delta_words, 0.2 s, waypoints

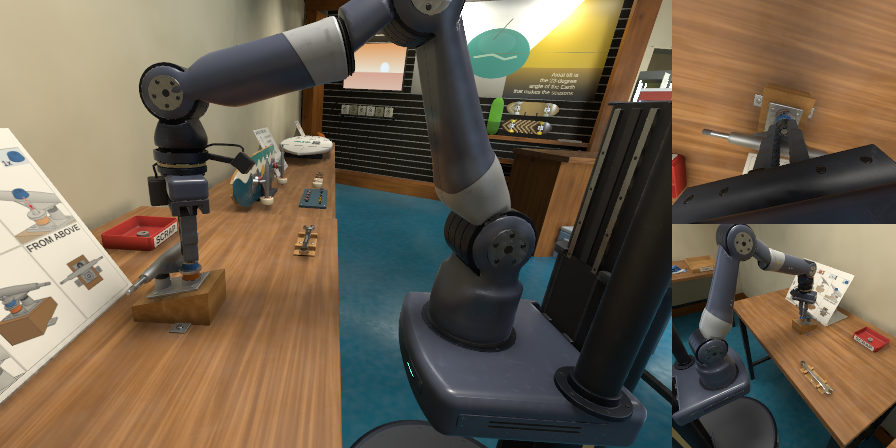R -211 217 459, 0 100 0, 51 0 -86, 13. Base. Camera 323, 2 33 94, 100 -7 0

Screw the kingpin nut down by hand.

R near 1 open 15 B500500500
